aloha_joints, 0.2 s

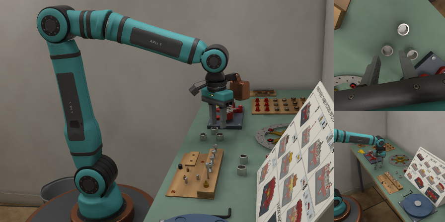R joints 6 -8 118 1 70 -48, 549 -49 64, 0 1 -100, -66 75 1, 37. Camera 550 -1178 505, -14 94 -32, 99 12 -9
[0.105, -0.146, 2.068, 0.010, 1.217, -0.833, 0.34]

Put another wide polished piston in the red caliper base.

[0.117, -0.138, 2.088, 0.000, 1.193, -0.861, 0.34]
